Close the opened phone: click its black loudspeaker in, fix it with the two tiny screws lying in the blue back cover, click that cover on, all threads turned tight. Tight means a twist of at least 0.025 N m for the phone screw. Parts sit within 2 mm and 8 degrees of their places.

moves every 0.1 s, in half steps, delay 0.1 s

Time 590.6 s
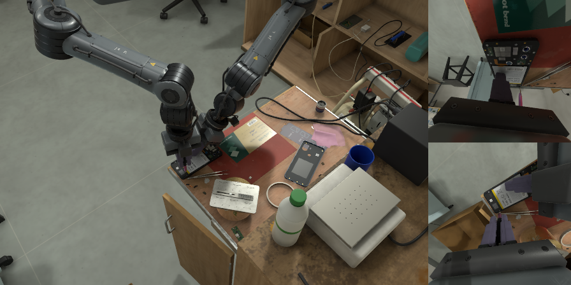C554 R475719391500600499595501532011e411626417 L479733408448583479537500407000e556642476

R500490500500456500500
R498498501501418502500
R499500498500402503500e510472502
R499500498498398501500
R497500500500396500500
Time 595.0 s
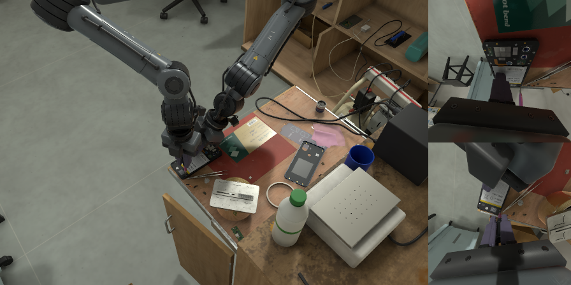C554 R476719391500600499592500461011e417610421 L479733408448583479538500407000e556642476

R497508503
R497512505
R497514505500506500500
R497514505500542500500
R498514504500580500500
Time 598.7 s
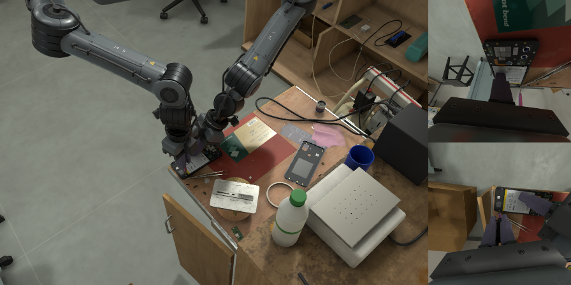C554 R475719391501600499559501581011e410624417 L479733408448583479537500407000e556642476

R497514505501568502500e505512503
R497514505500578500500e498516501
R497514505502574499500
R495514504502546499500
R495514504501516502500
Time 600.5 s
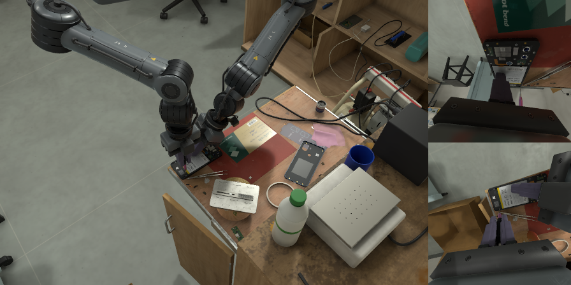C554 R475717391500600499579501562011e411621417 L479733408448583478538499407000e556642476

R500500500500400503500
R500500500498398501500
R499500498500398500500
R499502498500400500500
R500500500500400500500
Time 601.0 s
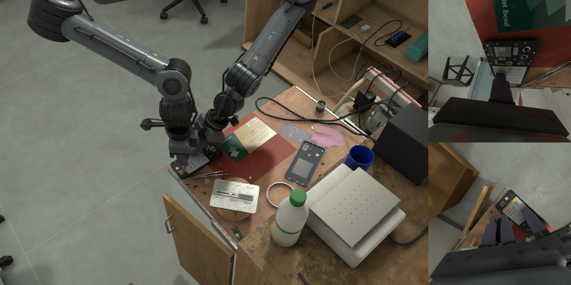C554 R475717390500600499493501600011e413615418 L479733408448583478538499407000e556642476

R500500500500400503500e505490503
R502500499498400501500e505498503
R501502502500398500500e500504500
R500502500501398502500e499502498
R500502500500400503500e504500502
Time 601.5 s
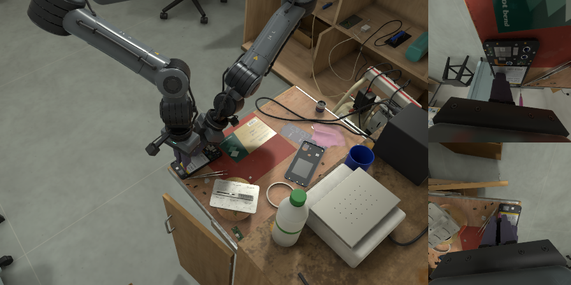C554 R475717390500600499413501550011e415612419 L479733408448583478538499407000e556642476

R501500502498398501500e500498500
R501500502500398500500e500500500
R501500502501400502500e499502498
R500502503501400502500e499504498
R500502503500398500500e500502500
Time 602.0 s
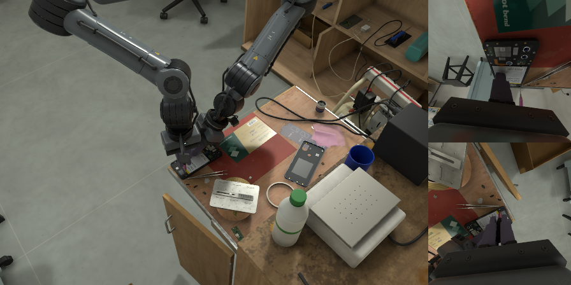C554 R476717390500600499410500457011e415613419 L479733408448583478538500407000e556642476

R501500502500398500500e500498500
R501500502500400500500e500500500
R500500503498406501500e501498502
R500500503498442501500
hold
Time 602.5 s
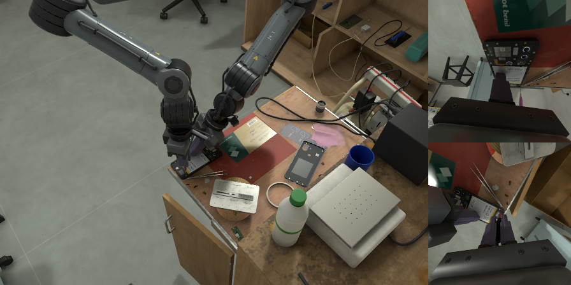C554 R476717390500600499484499401011e415612419 L479733408448583478538500407000e556642476

hold
R497500500500500500500
hold
hold
hold
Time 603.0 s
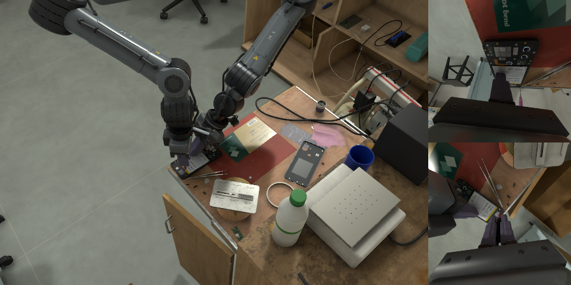C554 R476717390500600499492499400011e415612419 L479733408448583478538500407000e557642476

L505494503
R503498503502500499500 L514482507
R516484510502496490500 L539462512
R531470515501492483500 L564448517500500500526
R543474523503490476500 L578444518500502503500
R549486530505488472500 L581444518500504506500
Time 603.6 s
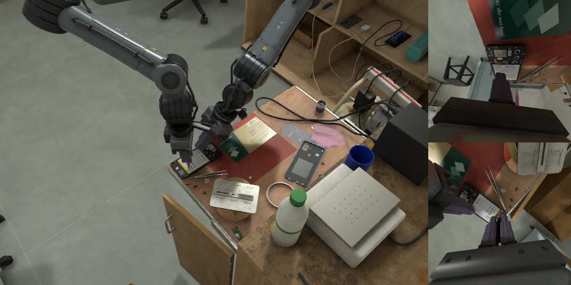C554 R479713392507600500495500400011e412610418 L487726411448583479538500407000e562637482

R550490531504488471500 L581444515498506507500
R551488530503488469500 L583444511496508508500e530466548
R551488530504486468500 L583444508498510510500e522464539
R551488530504486468500 L583444508498510510500e518468534
R551488530504488468500 L582446507498508510500e515472530
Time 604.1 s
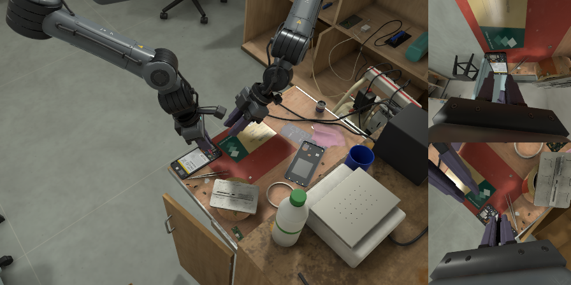C554 R493710400534594505508503400011e404612414 L510710415441578480532500405026e572628496

R550488531504488468500 L576450509498508510500
R548486532504486471500 L546468505497506505500
R550486531504488471500 L514490501
R549486530504488468500
R543488529504488471500
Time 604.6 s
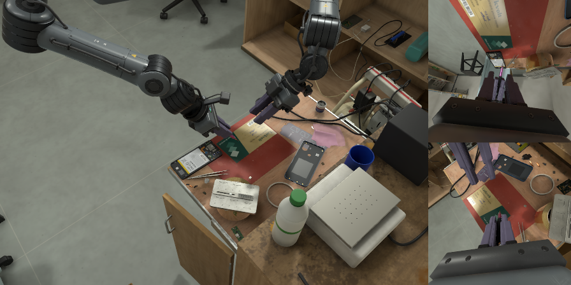C554 R508706409559580514521502402011e399619413 L526700416435574482526499404026e575623502

R527492519501492483500
R510496505500498494500
hold
hold
R500502500
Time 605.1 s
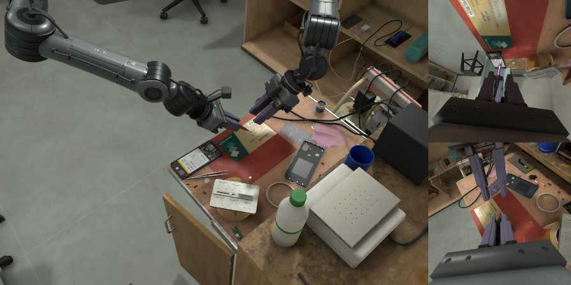C554 R514704413568570519526500404011e398624412 L526700416435574482526499404026e574623502

hold
L493508498
L481522493
L471532491
L469534492
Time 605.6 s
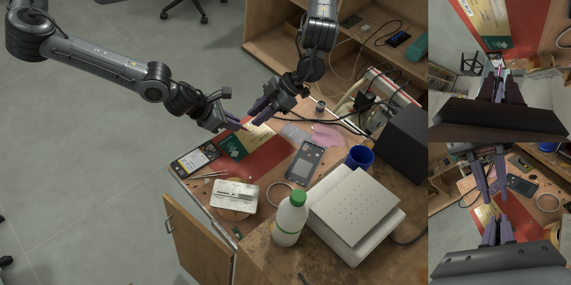C554 R514704413568571519526500404011e398624412 L524702416436574482526500404026e574624501

L476528494
L482520494
L489514496
hold
hold
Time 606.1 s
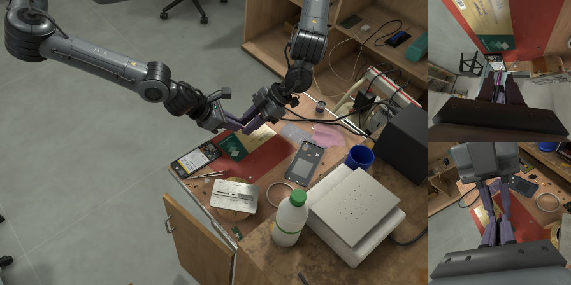C554 R514704413568571519526500404011e398624412 L518709414436574482526499404026e572628497

L500500500500500500494
L500500500
hold
hold
L500500500500500500494
hold
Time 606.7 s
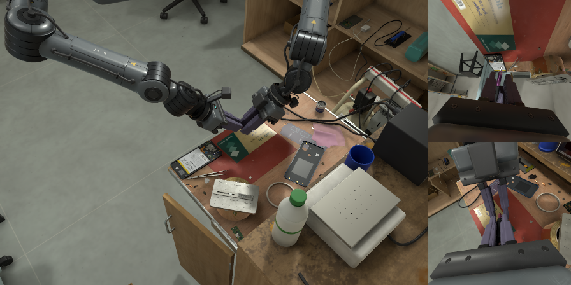C554 R514704413568571519526500404011e398624412 L517709414436574482526499404020e572628497

L500500500500500500495
hold
L500500500500500500497
hold
hold
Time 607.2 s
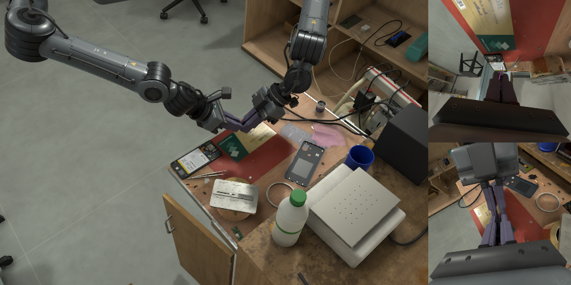C554 R514704413568571519526500403011e398624412 L517709414435574482526499404008e572628497

hold
hold
R500500500500500500515
hold
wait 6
R474472494
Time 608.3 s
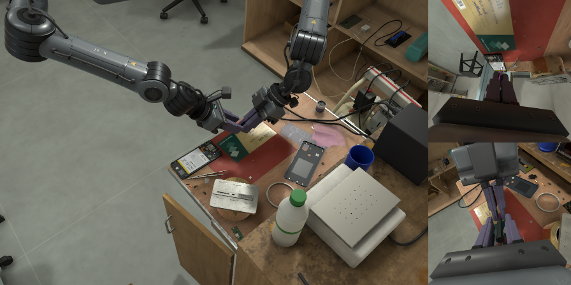C554 R514704413568571519526500403026e398624412 L517709414436574482526499404008e572628497

R450448487502500499540 L503500500
R446450483506502498540 L508506501505496496500
R457464489513504500540 L522512505508490491500
R477480498520506499540 L540518510511482485500
R490496503529510497540 L551522514514478480500
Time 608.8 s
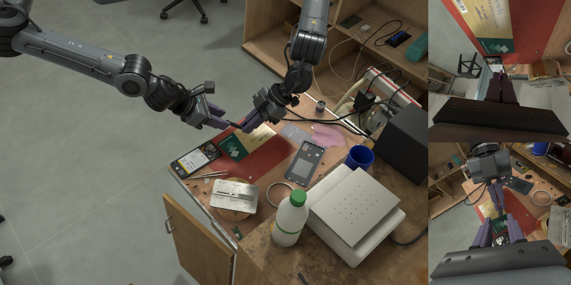C554 R503694410569569521524505403040e385618410 L520711414439577482530501405008e572627497

R493504504533512496537 L555524516516478479500
R493506501533512496500 L553524513516476479500
R496506501534512497500 L554524512515476477500e500488497
R497506503534512497500 L554524514515478477500
R497506503533512496500 L555524516516476479500
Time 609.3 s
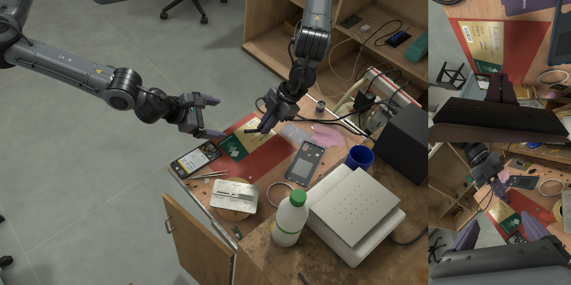C554 R501695411574559532514533407092e380627410 L535717418460590482551506414008e573625499

R493506501531512497500 L553524516516476479500
R494504500531512497500 L553524516516478479500
R496504501533512496500 L555524516516476479500
R496506501533512496500 L555522516516476479500
R496506501533512496500 L553522516516478479500
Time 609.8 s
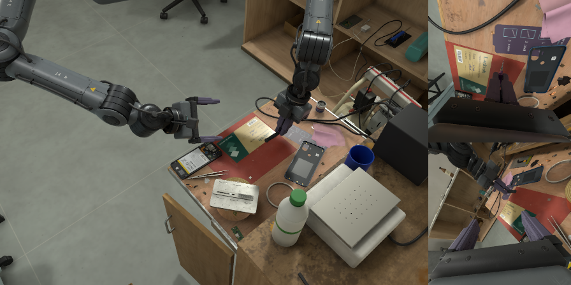C554 R500696411580544540506560421092e375638411 L550724422482598490571506429008e572625496

R494506500534512497500 L547526515514480480500
R494504500534512497500 L537528513511482482500e488504473
R496504498533512496500 L523532509507490489500
R496506498531512497500 L510534502503496495500
R496506501531512497500 L504530502502498499500
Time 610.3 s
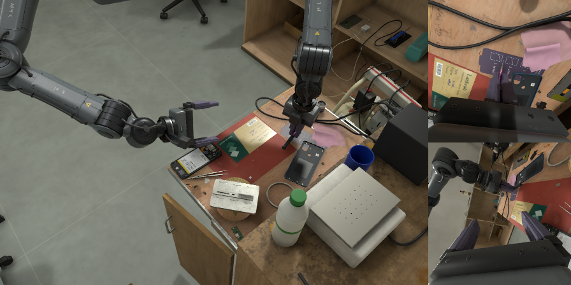C554 R499697411587528542500583444092e371650415 L561731426499600500582500443008e569627490

R496504501533512496500 L500520500
R496504498533512496500 L500508500
R495506497533512496500 L500502500
R495504497533512496500
R495504497534512497500
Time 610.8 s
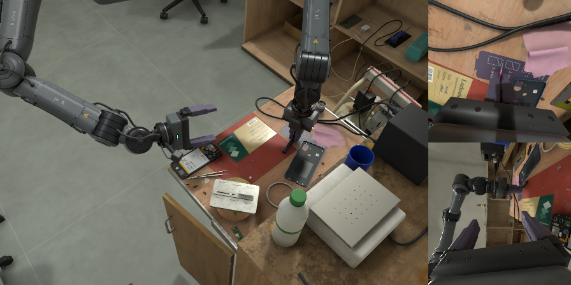C554 R497699411592512538499596473092e368661420 L562736426500600501583500443008e568629489

R496506498534512497500
R496506498529512497500
R496504498517508499500
hold
R502498499
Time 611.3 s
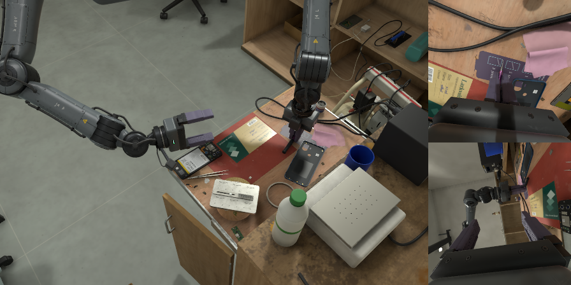C554 R496700410596500530500600500092e365670426 L562736426500600501582500443008e568629489

hold
hold
hold
hold
R501500502
hold
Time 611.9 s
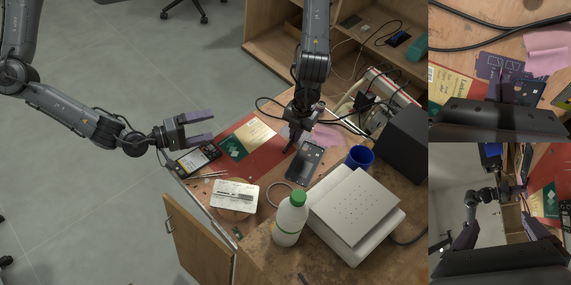C554 R496700410596500529500600500092e365670426 L562736426500600501582500443008e568629489

hold
hold
L500500500500500500509
hold
hold
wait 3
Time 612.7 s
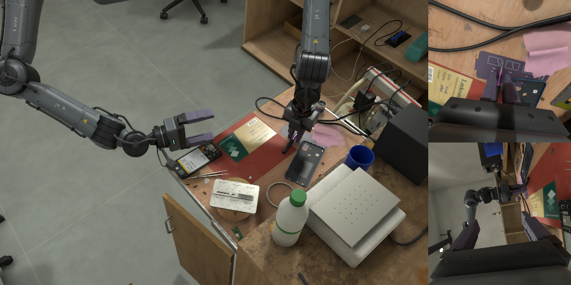C554 R496700410596500529500600500092e365670426 L562736426500600501582500443017e568629489

L500496500
L502478496
L510460487500498500540
L531460463500494500540
L547472441500490500540
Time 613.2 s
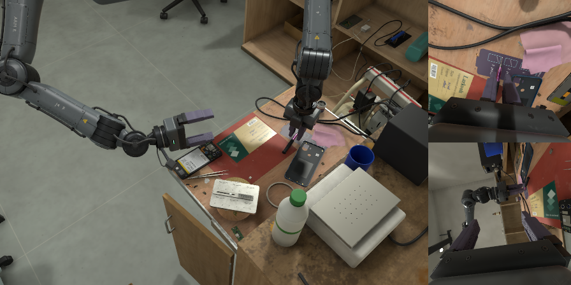C554 R496700410596500529500600500092e365670426 L563731425500600500583500444017e568627489

L546488440500490500540
L536502453500494500540
L519508479499496498537
L506504495499498498500
hold
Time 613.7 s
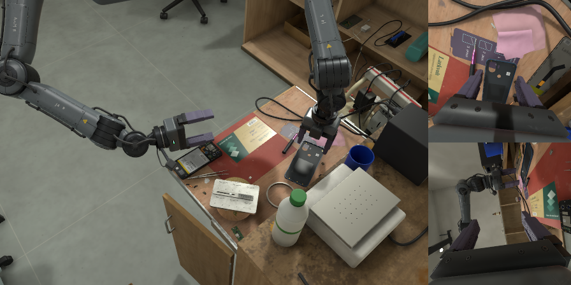C554 R496700410596500529500600500092e365670426 L573729412500600500587500450079e561629478

hold
hold
hold
hold
L500514500
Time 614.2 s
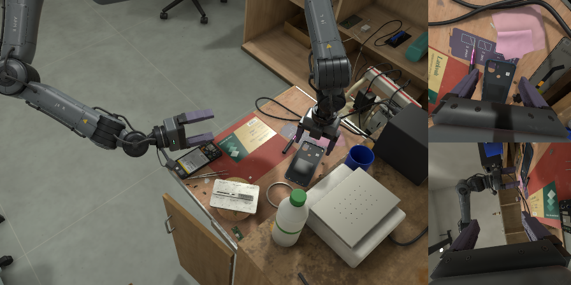C554 R496700410596500529500600500092e365670426 L573729412500600500587500450087e561629478

L500526500
L497528500
L498524501
L500520500
L500514500
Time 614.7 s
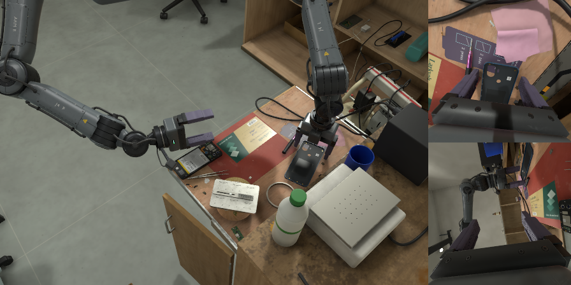C554 R496700410596500529500600500092e365670426 L573735412500600500587500450087e559632477

L500508500
hold
L500500500
L500500500500500500496
hold
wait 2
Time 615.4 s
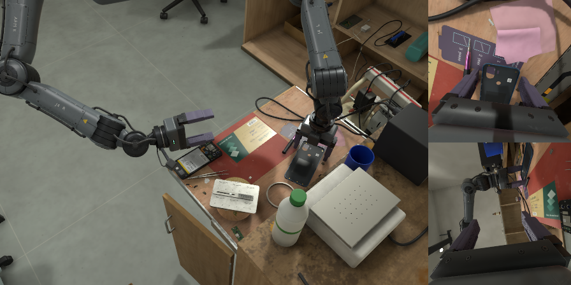C554 R496700410596500529500600500092e365670426 L573736412500600500587500450087e559633477

L500500500500500500496
hold
L500500500500500500496
hold
L500500500500500500496
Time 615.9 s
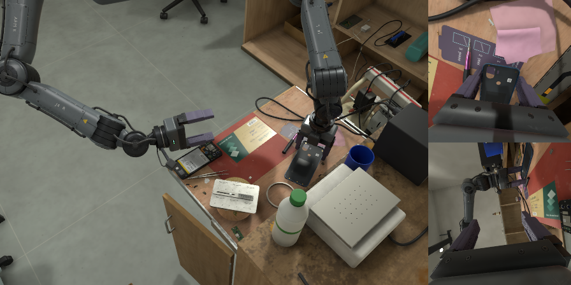C554 R496700410596500529500600500092e365670426 L573736412500600500587500450075e559633477

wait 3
L498480507e511478509
L494458518
L487450537500500503500
L476452552501498507500
L466462540503494516500
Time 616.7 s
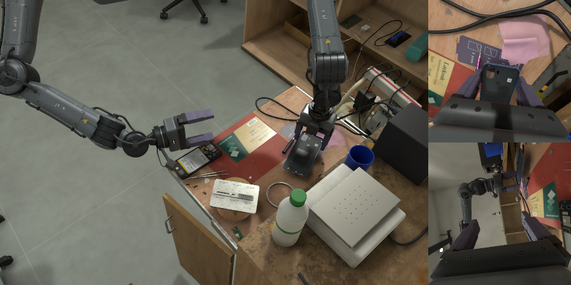C554 R496700410596500530500600500092e365670426 L571728418499600499587501450075e564627483

L459474519504490526500
L455480506505488530500
L459480504503488531500
L457480505504488533500
L457480505504488533500
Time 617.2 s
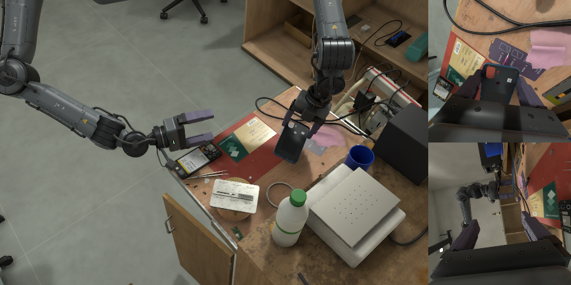C554 R496700410596500529500600500092e365670426 L559721423474597501588524460075e569626490

L457480502503488531500
L457482502503486531500
L457480502503486531500
L459480504503488531500
L457478502502488533500
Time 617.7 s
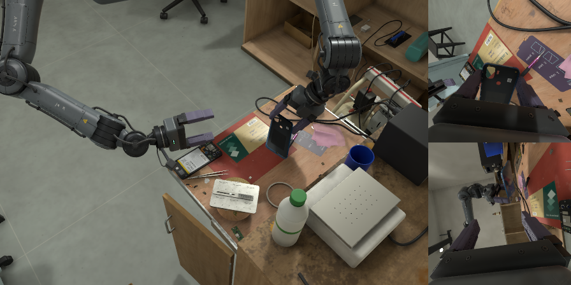C554 R496700410596500530500600500092e365670426 L547715424446584500581551472075e570629492

L457480502502488533500
L459482504504488533500
L460484502504488533500
L459484501503488531500
L459484501503486531500e508520528
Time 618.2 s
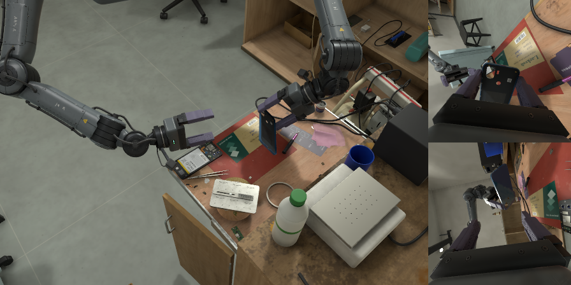C554 R496700410596500530500600500092e365670426 L536710424423564495564575483075e571634496

L462486501503486531500
L463486503503488531500
L462486501502488533500
L462486501502486533500
L463486503503486531500
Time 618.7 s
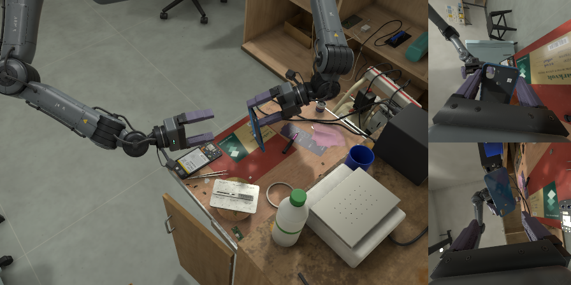C554 R496700410596500530500600500092e365670426 L524706425409538486540591492075e572642503

L464486501503486531500
L463486500503488531500
L463486500503488531500
L466486500503486531500
L469486503503488531500
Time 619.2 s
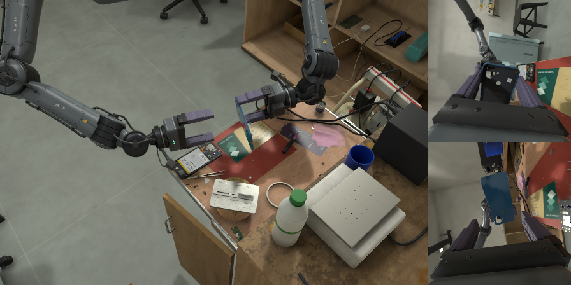C554 R496700410596500530500600500092e365670426 L514702425404511475512599498075e571654513

L481492503501492520500
hold
hold
L502500499
hold
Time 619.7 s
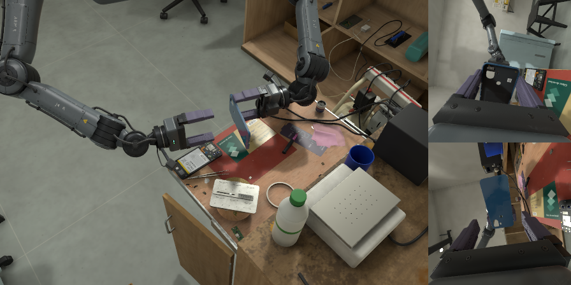C554 R496700410596500529500600500092e365670426 L511700425404500470500600500075e569661519

hold
hold
R527500498
R556500497
R567498496
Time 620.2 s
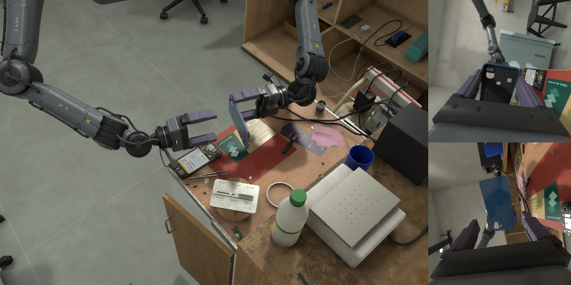C554 R500700410596500530500600500092e367670426 L510700425404500471500600500075e569661519

R561498495499502498500
R548500498
R535502501 L497500500
R525500502
R520500504
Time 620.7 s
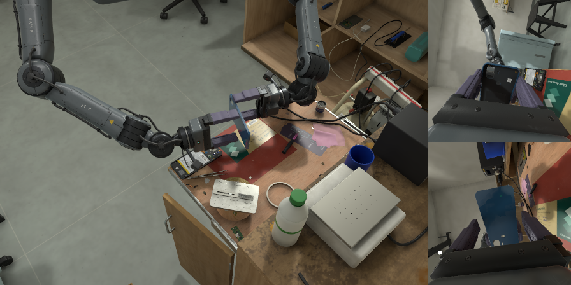C554 R514700410596500529501600500092e382671426 L511700425404500471500600500075e569661519

R510500502
hold
hold
R500500500500500500494
hold
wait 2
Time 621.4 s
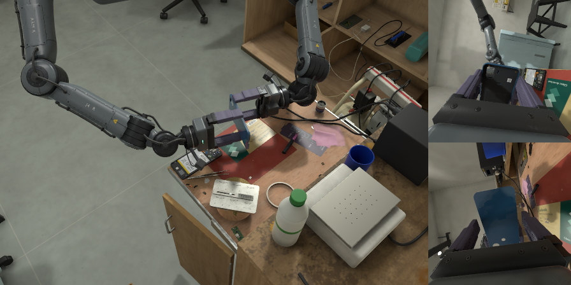C554 R516700410596500529500600500092e384671426 L511700425404500471500600500075e569661519

hold
R500500500500500500494
hold
R500500500500500500494
hold
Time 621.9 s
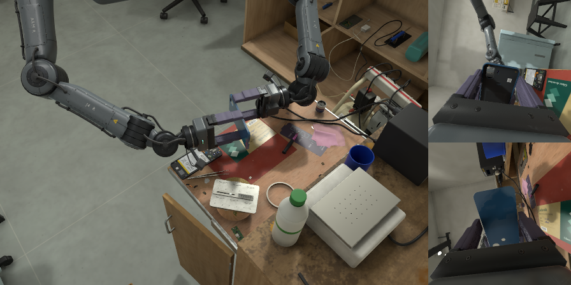C554 R516700410596500529500600500080e384671426 L511700425404500471500600500075e569661519

R500500500500500500494
hold
R500500500500500500494
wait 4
R499500498
hold
hold
L500500500500500500515
hold
hold
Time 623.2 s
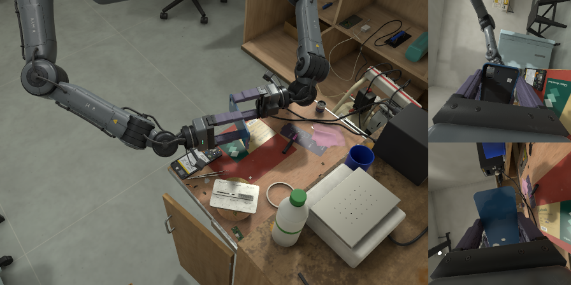C554 R516700410596500529500600500075e384671426 L511700425404500471500600500075e569661518

hold
hold
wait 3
R483500496501500502500 L526500509
R467500492504498505500 L552498518
R466502494510494512500 L558492532
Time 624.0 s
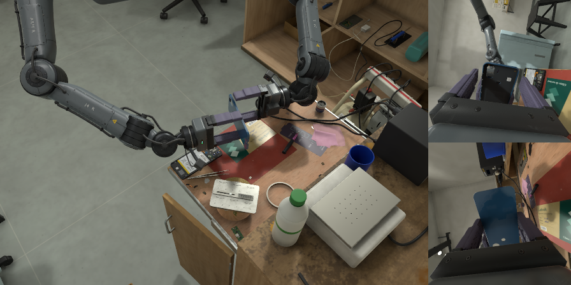C554 R515700410596500529500600500075e383671426 L513700426404500471500600500090e569660519

R477504501517490520500 L553486544
R481506506518490524500 L549476561
R481506506518490527500 L545466575
R481506506517490530500 L542464580
R481508506519492531500 L538466575
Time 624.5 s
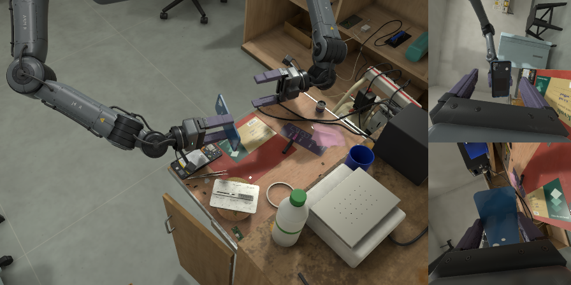C554 R507701410592513537481597514075e378665422 L528695440405500470500600500090e574651531

R481508506517494533500 L523478546
R478506505514494532500
R479506502513496531500
R479510502513498534500
R481512506511500535500
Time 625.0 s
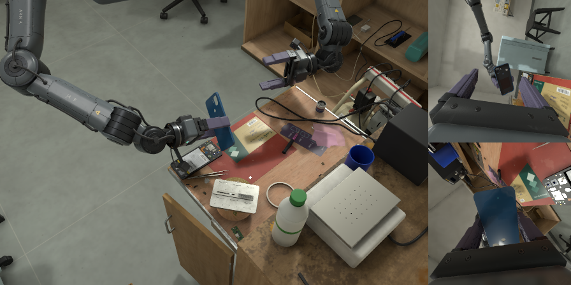C554 R502703411583533545452584527075e379657418 L533690450404500470500600500090e576644539

R480510504510502533500 L501500502
R479512502508502535500
R479512502507504536500
R479512502506506535500
R480514504503506534500
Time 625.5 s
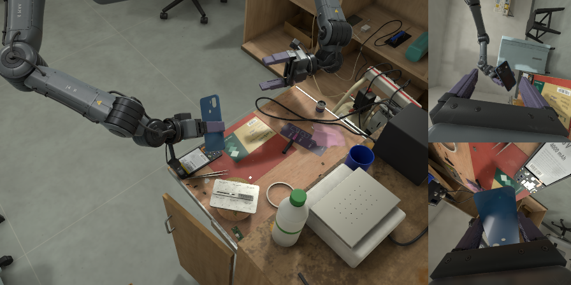C554 R496707412569554548428560535075e382649415 L533690450404500471500600500090e576644539

R479516502500508534500
R479514500500512534500
R479514502500512534500
R479516502497512534500e516472497
R479518500495514531500
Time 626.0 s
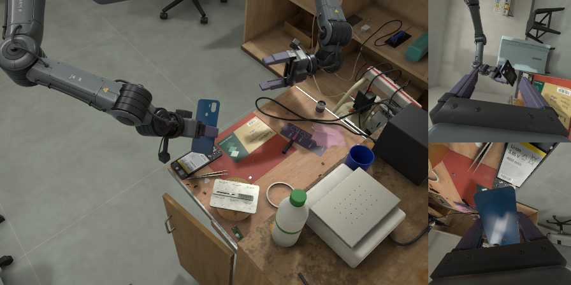C554 R490711413552574543417534544075e386643413 L533690450404500471500600500090e576644539

R479516500495516531500
R477518501492518531500
R479518500491518529500
R479518500491518529500
R480518498488518529500
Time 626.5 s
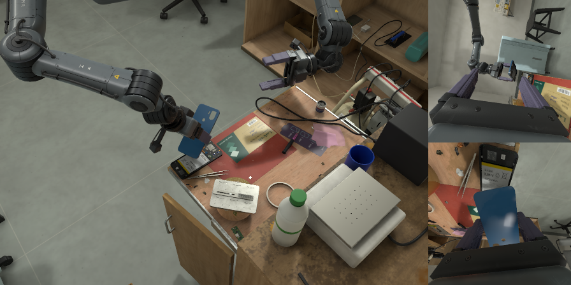C554 R483716413534589531418512556075e391638413 L533690450404500471500600500090e576644539

R479518497486520527500
R479518500485520526500e524484503
R479518500484520524500e528472502
R479516497483522523500e527470504
R479518497483522520500e532474504
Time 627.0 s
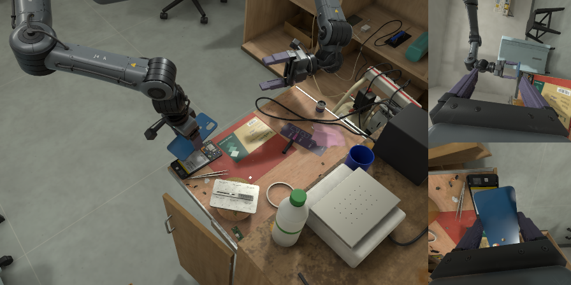C554 R478721412515598514429501570075e398634413 L533690450404500471500600500090e576644539

R483520499484518519500e533484508
R487524498489512512500
R494528500495506507500
R497518500
hold
